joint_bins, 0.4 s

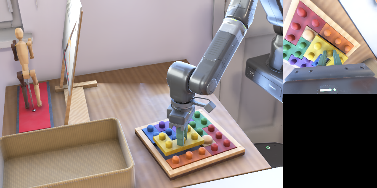R joints -26 59 66 0 54 73, 639 206 69, 0 0 -100, 73 68 0, 21. Torso joints 460. Camera 1135 1130 863, -32 -80 -51, -92 39 -5

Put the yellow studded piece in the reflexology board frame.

128 135 128 128 121 128 0 128
